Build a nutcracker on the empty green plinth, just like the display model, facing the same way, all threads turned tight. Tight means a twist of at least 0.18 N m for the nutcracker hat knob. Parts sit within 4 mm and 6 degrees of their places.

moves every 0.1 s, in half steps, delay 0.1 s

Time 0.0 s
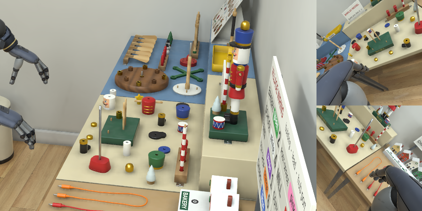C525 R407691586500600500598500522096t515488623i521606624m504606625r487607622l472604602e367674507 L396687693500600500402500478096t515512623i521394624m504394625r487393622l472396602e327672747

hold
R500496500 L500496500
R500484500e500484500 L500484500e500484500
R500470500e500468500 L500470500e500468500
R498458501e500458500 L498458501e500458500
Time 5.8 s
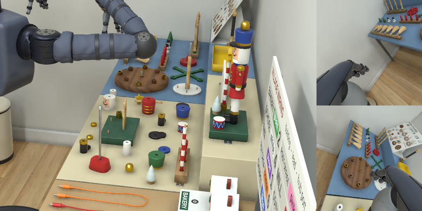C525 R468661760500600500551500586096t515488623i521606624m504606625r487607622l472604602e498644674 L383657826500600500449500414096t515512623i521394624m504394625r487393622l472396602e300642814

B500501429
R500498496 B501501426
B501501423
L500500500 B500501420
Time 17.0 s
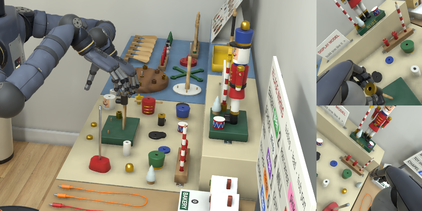C525 R472661626500600500600500496096t515488623i521606624m504606625r487607622l472604602e413644560 L483692685500600499401500512022t515472624i521434626m504435625r488440622l472438609e456661768

L501552502
L500562500
L500568500e490532508
L500568500e490528508
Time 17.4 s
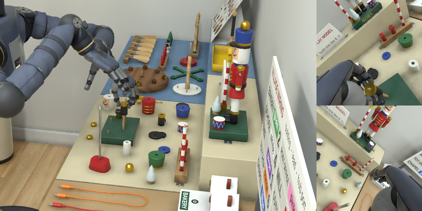C525 R472661626500600500600500496096t515488623i521606624m504606625r487607622l472604602e413644560 L483706686500600500401500512022t515472624i521435625m504435625r488440622l472438609e455668769

L500560500e492526506
L499550498
L500536500
L500522500
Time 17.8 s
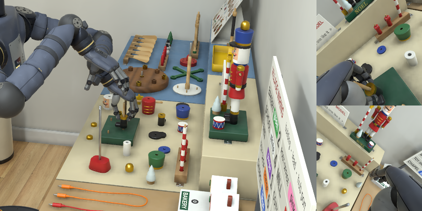C525 R472661626500600500600500496096t515488623i521606624m504606625r487607622l472604602e413644560 L483717685500600500401500512022t515472624i521435625m504435625r488440622l472438609e453673770

L500510500
hold
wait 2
Lt501494499i500504499m500501500
L500504500500498500500t501500500i500500501m500500501
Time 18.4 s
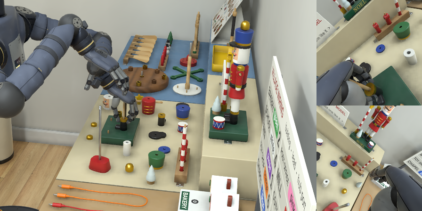C525 R472661626500600500600500496096t515488623i521606624m504606625r487607622l472604602e413644560 L483718686500600499401501512023t514473625i521435625m504435625r488440622l472438609e453674770

Lt500501500i500498500m500498500r500498500l500498500
Lt500503500i500497500m500497500r500497500l500497500
Lt500504499i500496499m500496499r500495500l500495500
L499498503t500507500i500493500m500492500r500488500l500488500
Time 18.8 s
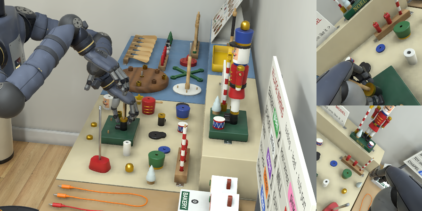C525 R472661626500600500600500496096t515488623i521606624m504606625r487607622l472604602e413644560 L483718685500600499401500511029t515476624i521432626m503432625r488437622l472435609e453674770

L501490513500502500500i500494500r500488500
L503478529500506500500l500491500
L508468549500514500500t500501500
L512462560500522500500
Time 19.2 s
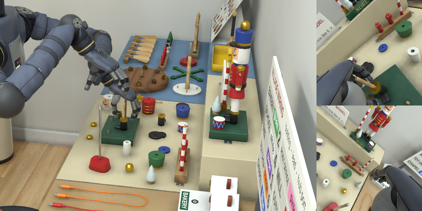C525 R472661625500600500600500496096t515488623i521606624m504606625r487607622l472604602e413644560 L484714691500600499401501516040t515481625i521426626m503426625r488426622l472423609e451671777

L512466554501530502500
L513476540499534503500e474470561
L512484528500536500500
L511490521500536500500
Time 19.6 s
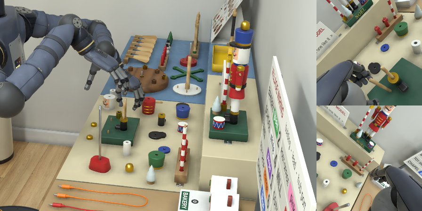C525 R472661626500600500600500496096t515488623i521606624m504606625r487607622l472604602e413644560 L487708701500600500408500540040t515481625i521426626m503426625r488425622l472423609e445665790

L510494518500536500500
L509496516500536500500
L509498511500536500500
L513498510500536500500
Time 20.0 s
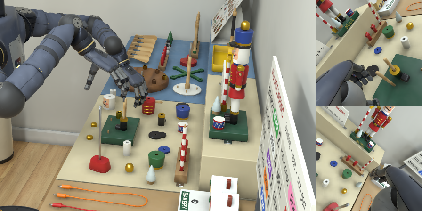C525 R472661626500600500600500496096t515488623i521606624m504606625r487607622l472604602e413644560 L489708704500600500423500564040t515481625i521426626m503426625r488425622l472423609e442663795

L517498510500536500500
L520500511500536500500
L523500512500536500500
L525502513500536500500
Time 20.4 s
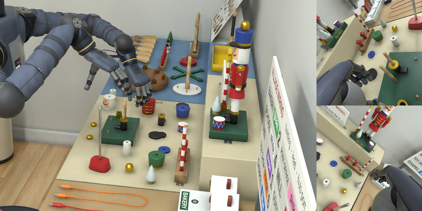C525 R472661626500600500600500496096t515488623i521606624m504606625r487607622l472604602e413644560 L493707707500600500443500582040t515481625i521426626m503426625r488425622l472423609e441662796

L531504513500538500500e509496490
L540504513500538500500
L551504513500536500500
L560510514500536500500
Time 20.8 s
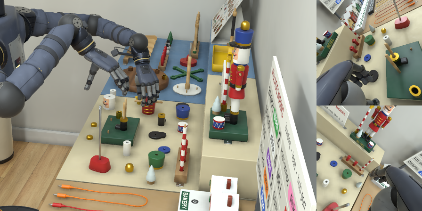C525 R472661626500600500600500496096t515488623i521606624m504606625r487607622l472604602e413644560 L502708710499600500468500595040t515481625i521426626m503426625r488425622l472423609e445663792

L569514514499536498500
L571518514499536498500
L557524511502528499500
L539528510501518497500
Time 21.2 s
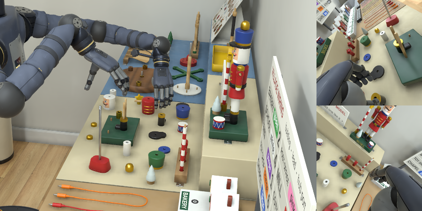C525 R472661626500600500600500496096t515488623i521606624m504606625r487607622l472604602e413644560 L516712712499600500493500600040t515481625i521426626m503426625r488425622l472423609e452665778

L520518507501510497500
hold
hold
hold
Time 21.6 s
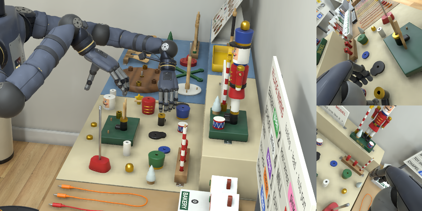C525 R472661626500600500600500496096t515488623i521606624m504606625r487607622l472604602e413644560 L519715713500600500498500600040t515481625i521426626m503426625r488425622l472423609e453666775

L497522499500500500500
L497544499t500495500i500505500m501504500r500504500l500504500
L498550501498500501500t500494500i500506500m501505500r500505500
L500540500t500494500i500506500m500505500r500505500l500505500
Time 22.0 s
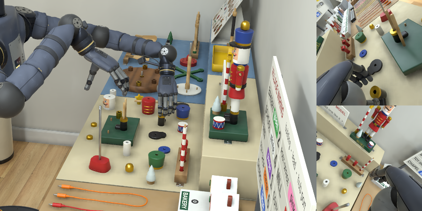C525 R472661626500600500600500496096t515488623i521606624m504606625r487607622l472604602e413644560 L519722713500600500498500600033t515477625i521430626m504429625r488429622l472426609e452670774

L500524500t500495500i500506500m500505500r500505500l501505500
Lt500495500i500506500m500505500r500505500l501505500e501496502
Lt500495500i500506500m500505500r500505500l500505500
Lt500501500i500500499m500505500r500505500l500505500
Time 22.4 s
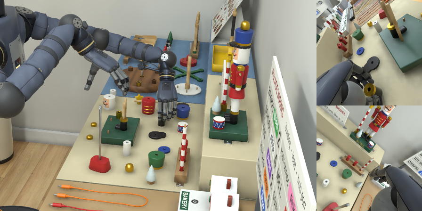C525 R472661626500600500600500496096t515488623i521606624m504606625r487607622l472604602e413644560 L519725713500600499498501600024t515473625i521435626m504434626r488435622l473432609e452670774

Lt500497499i500503499m500501500r500507500l500507500
Lt501492498i500505499m500500499r500505500
Lt501488497i500506499m500500499
Lt501490498m500502499
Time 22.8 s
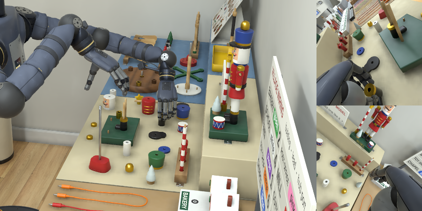C525 R472661626500600500600500496096t515488623i521606624m504606625r487607622l472604602e414644560 L519725713500600499498501600022t515472624i522436626m504434625r488441622l473439609e452670774

Li499506498l500501500
Li499507498m500503499
L500496500
L497476499500496500500t501491498
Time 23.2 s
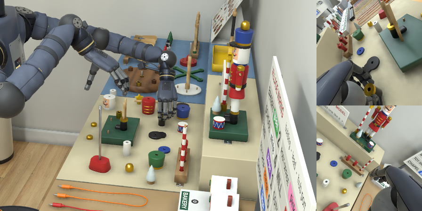C525 R472661626500600500600500496096t515488623i521606624m504606625r487607622l472604602e414644560 L519725713500600499498501600022t515472624i521436626m504435625r488441622l473440609e452670774

L495452498500488500500t501490498
L483434496500476500500
L472426495500466500500
L459426491500462500500t501489497i500508498
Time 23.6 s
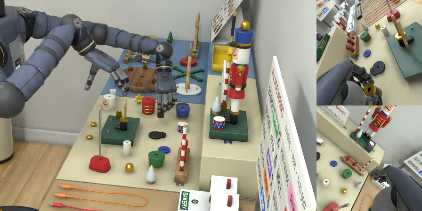C525 R472661626500600500600500496096t515488623i521606624m504606625r487607622l472604602e414644560 L515712712500600500481500598022t515472625i521436626m504435625r488441622l473440609e450665783

L451430488500462500500t501488497m500503499e477458553
L453440485500462500500
L456448484499462503500
L463458483499462503500t501489497
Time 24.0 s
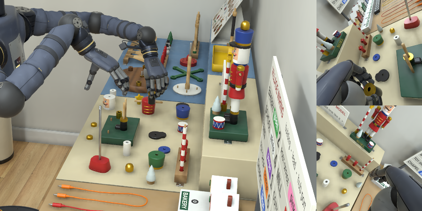C525 R472661626500600500600500496096t515488623i521606624m504606625r487607622l472604602e413644560 L505698709500600500454500589021t515472624i522436626m504435625r488441622l473440609e445657792

L470464485498462501500
L471470484500462500500
L473474483501460502500
L475476482501460502500
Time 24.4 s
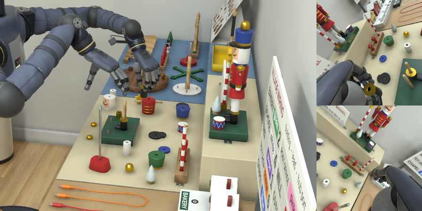C525 R472661626500600500600500496096t515488623i521606624m504606625r487607622l472604602e413644560 L499691706500600500430500571021t515472624i522436626m504435625r488441622l473440609e444652794

L478478483501462502500
L480480483500462500500e512478486
L480484483500462500500
L480484483500462500500
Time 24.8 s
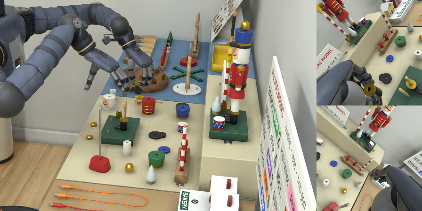C525 R472661626500600500600500496096t515488623i521606624m504606625r487607622l472604602e413644560 L494687702500600500412500548021t515472624i522436626m504435625r488441622l473440609e447648791

L480484483500462500500
L481486482501462502500
L482488484501460502500
L482490484500460500500
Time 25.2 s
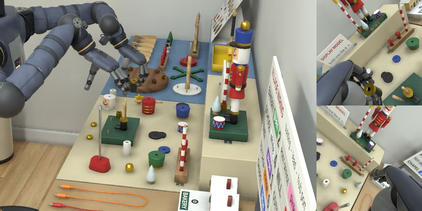C525 R472661626500600500600500496096t515488623i521606624m504606625r487607622l472604602e414644560 L490684698500600500402500520021t515472624i522436626m504435625r488441622l473440609e451645783

L482494484500462500500
L483498485500462500500i499509497e518484455
L486504487500462500500
L486514488501464502500
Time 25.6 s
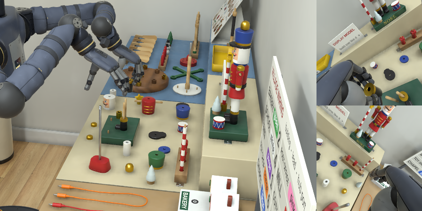C525 R472661626500600500600500496096t515488623i521606624m504606625r487607622l472604602e414645560 L486683695500600499400500490021t515472624i522436625m504435625r488441622l473440609e455643774

L490524491501468502500e512494462
L494518496502482499500
hold
L500498500500500500500
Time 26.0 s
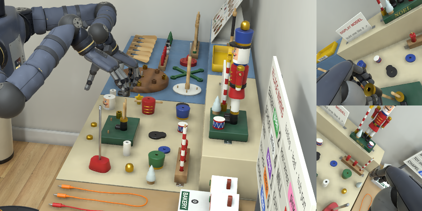C525 R472661626500600500600500496096t515488623i521606624m504606625r487607622l472604602e414644560 L485687694500600500403500475021t515472624i522436625m504435625r488441622l473440609e457642769

L500498500
L500500500
L499508498
L498516496
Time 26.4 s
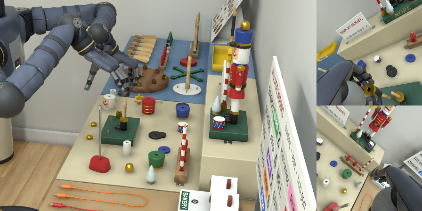C525 R472661626500600500600500496096t515488623i521606624m504606625r487607622l472604602e414644560 L485687694500600500403500475021t515472624i522436625m504435625r488441622l473440609e457642769

L499518498
L500520500
L498526501
L498536501
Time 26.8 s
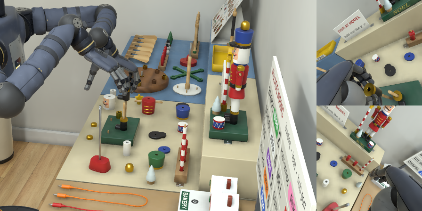C525 R472661626500600500600500496096t515488623i521606624m504606625r487607622l472604602e414644560 L484692693500600500403500475021t515472624i522436625m504435625r488441622l473440609e457645768

L500550500
L500562500
L500568500e499534498
L500568500e499528498
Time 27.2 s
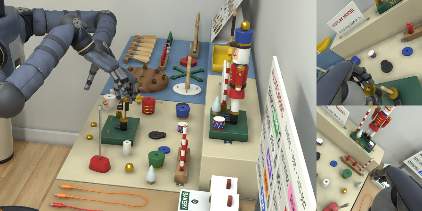C525 R472661626500600500600500496096t515488623i521606624m504606625r487607622l472604602e413644560 L484705693500600500403500476021t514472624i522437625m504435625r488441622l473440609e457652768

L499560498
L499550498
L500536500
L500524500
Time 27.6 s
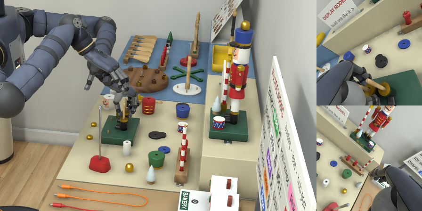C525 R472661626500600500600500496096t515488623i521606624m504606625r487607622l472604602e413644560 L484716693500600500403500476021t514472624i522437625m503435625r488441622l473440609e457658768

L500512500
hold
hold
L500500500500508500500
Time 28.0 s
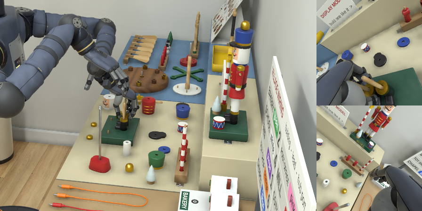C525 R472661626500600500600500496096t515488623i521606624m504606625r487607622l472604602e414644560 L484718693500600500403500475021t514472624i522437625m503435625r488441622l473440609e457659768

L500498500500514500500
L500498500500510500500
hold
hold
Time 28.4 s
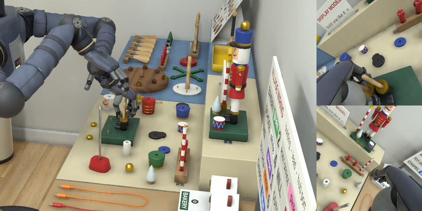C525 R472661626500600500600500496096t515488623i521606624m504606625r487607622l472604602e413644560 L484718693500600500402500482021t514472624i522437625m503435625r488441622l473440609e457658769

Lt501494499i499504499m501502500
L500500500500498500500t501500500i500500501m500501500
Lt500502500i500498500m500498500r500498500l500498500
L499500498t500503500i500497500m500497500r500497500l500497500
Lt500503500i500496500m500496500r500495500l500495500
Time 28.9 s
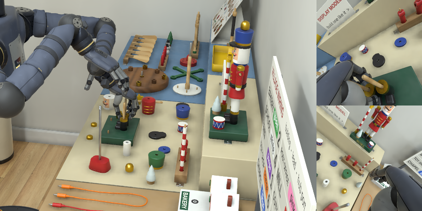C525 R472661626500600500600500496096t515488623i521606624m504606625r487607622l472604602e413644560 L484718693500600500402500481025t514474625i521435626m504434625r488440622l473439609e457658769

L500496500t500507500i500492500m500492500r500488500l500488500
L500484506i500493500m500494500r500488500l500487500
L501470513500502500500t501504500r500490500
L505450526500506500500e492468532
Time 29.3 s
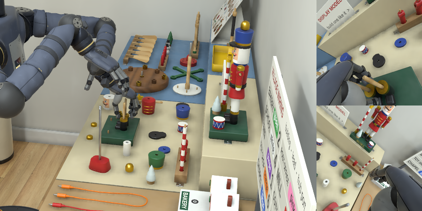C525 R472661626500600500600500496096t515488623i521606624m504606625r487607622l472604602e413644560 L485715694500600500402500481039t514481625i521427626m504426626r488428622l472426610e456656771

L516436539500506500500e486458545
L540448544500508500500e482462551
L565472542500512500500
L586496529501510502500
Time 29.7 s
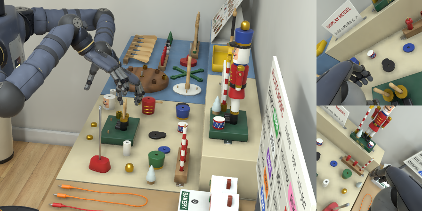C525 R472661626500600500600500496096t515488623i521606624m504606625r487607622l472604602e413645560 L491704702500600500401500487040t515481625i521426626m504426626r488425622l472424609e453649780

L596514512498508501500
L598524500500508500500
L596528496500506500500e513514469
L595532495499506498500e517512458
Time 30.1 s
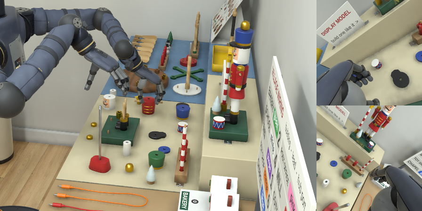C525 R472661626500600500600500496096t515488623i521606624m504606625r487607622l472604602e413644560 L512707705499600500400499494040t515481625i521426626m504426626r488425622l472424609e454652776

L595534495499506498500e516518454
L591536494499506498500e517520447
L584536493499506498500
L565534494501504497500
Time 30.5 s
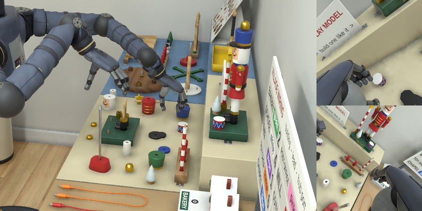C525 R472661626500600500600500496096t515488623i521606624m504606625r487607622l472604602e414644560 L532715704499600500400498499040t515481625i521426626m504426626r488425622l472424609e458656765

L542528496501502497500
L520518496
hold
hold
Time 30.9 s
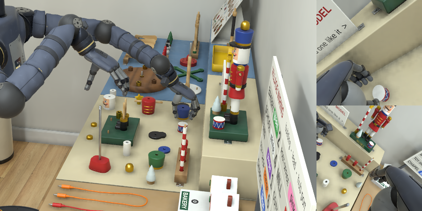C525 R472661626500600500600500496096t515488623i521606624m504606625r487607622l472604602e414644560 L540719703499600500400499500040t515481625i521426626m504426626r488425622l472424609e459658760

hold
hold
Li500499500
Lt500503501i499495501m500504498r500501499
Lt500512501i498485501m501518487r500514494l501506499
